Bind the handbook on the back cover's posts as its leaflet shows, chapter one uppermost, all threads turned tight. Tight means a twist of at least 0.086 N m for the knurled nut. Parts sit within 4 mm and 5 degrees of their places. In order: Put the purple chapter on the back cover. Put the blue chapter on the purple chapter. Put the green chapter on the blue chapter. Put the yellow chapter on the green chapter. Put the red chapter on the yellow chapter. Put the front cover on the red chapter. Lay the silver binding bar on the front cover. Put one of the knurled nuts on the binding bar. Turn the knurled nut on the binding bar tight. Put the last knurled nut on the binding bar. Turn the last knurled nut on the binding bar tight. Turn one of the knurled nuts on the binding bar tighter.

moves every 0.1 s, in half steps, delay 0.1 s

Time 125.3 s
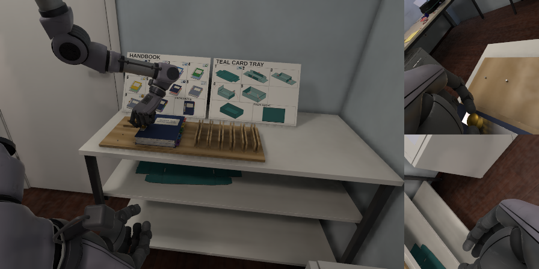C529 R479578314515523596533591473016t515531624i522562625m505562625r488563622l469563609e385518258 L448610455500600500554500584008t515471608i522440609m505455563r488457556l472460551e402530437

L501500503499390497500
L501500503499390497500t500502500i500496500m500501502r500501501l500501501
L501498503499390497500i500498500m500501506r500501505l500501504
L501498503499390497500m500502507r500503507l500501504
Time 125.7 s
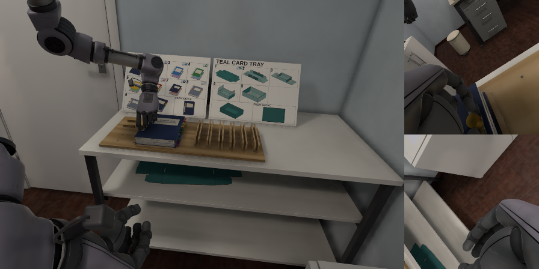C529 R479578314515523596533591473016t515531624i522562625m505562625r488563622l469563609e386518258 L449610456499600501490499599013t515474608i522436609m505455563r488457556l472460551e388527444

L499500502499390497500m500501507r500502507l500501505
L499500504499388497500m500500506r500501505l500501504
L499500504501392496500r500500503l500501504
L499500502501394496500
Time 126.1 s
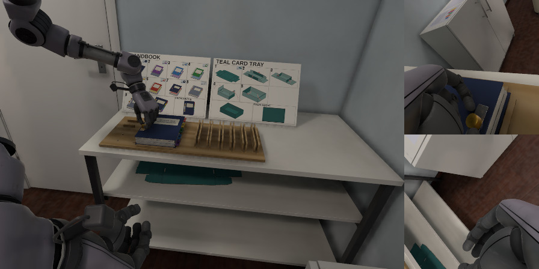C529 R479578314515523596533591473016t515531624i522562625m505562625r488563622l469563609e385518258 L449610457498600499417499556012t515473608i523435609m505457573r489460565l473462557e365521443

L498500499501398496500r500500501
L497500501503402497500
L498500499503404499500
L499500497503408499500
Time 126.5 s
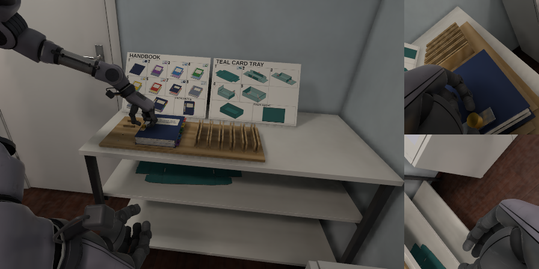C529 R479578314515523596533591473016t515531624i522562625m505562625r488563622l469563609e385518258 L448610457499600499401499488012t515473608i523435609m505457574r489460566l473462559e358525426

L498500499503408499500
L498500499504406499500
L499500497504400499500
L501500498503396499500
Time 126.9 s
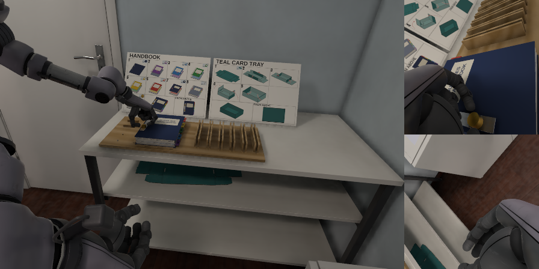C529 R479578314515523596533591473016t515531624i522562625m505562625r488563622l469563609e385518258 L447610457500600499423499436012t515473608i523435609m505457574r489460566l473462559e361528414

L501500498502390501500
L499500497502390501500
L499500496501388503500
L499500496501390503500
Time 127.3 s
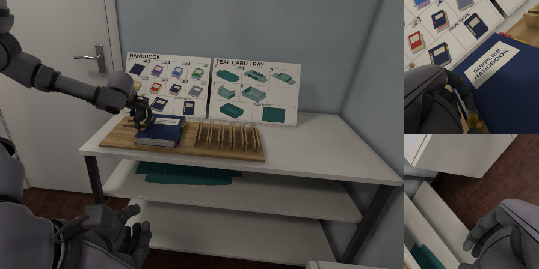C529 R479578314515523596533591473016t515531624i522562625m505562625r488563622l469563609e385518258 L447610457501600499497499400012t515473608i523435609m505457574r489460566l473462559e377534402

L501498496501392503500
L501500496501392503500
L501502496501390504500
L503502497499396504500
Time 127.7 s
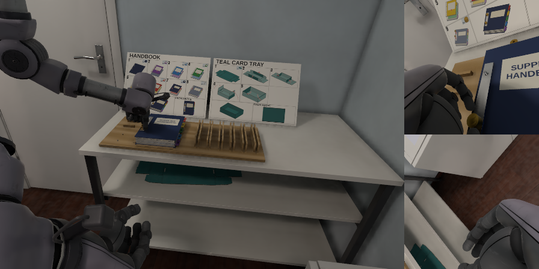C529 R479578314515523596533591473016t515531624i522562625m505562625r488563622l469563609e385518258 L447610456502600500560499420012t515473608i523435609m505457574r489460566l473462559e391536403

L503500499499434504500
hold
hold
L500500500500500500500
